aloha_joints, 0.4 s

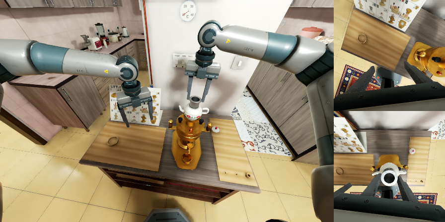R joints 105 36 -87 104 -76 98 -92, 578 -162 1195, 1 0 -100, -32 -95 0, 59. L joints 111 31 -106 116 -77 78 -77, 521 115 1107, 0 0 -100, 38 -93 0, 108. Torso joints 790. Camera 140 -4 1521, 73 -3 -68, -4 -100 0
[1.933, 0.548, -1.859, 2.029, -1.335, 1.357, -1.343, 0.84, 1.825, 0.622, -1.517, 1.814, -1.330, 1.710, -1.604, 0.46, 0.790]

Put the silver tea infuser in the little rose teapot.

[1.933, 0.548, -1.859, 2.029, -1.335, 1.357, -1.343, 0.84, 1.807, 0.624, -1.523, 1.824, -1.347, 1.696, -1.599, 0.38, 0.790]
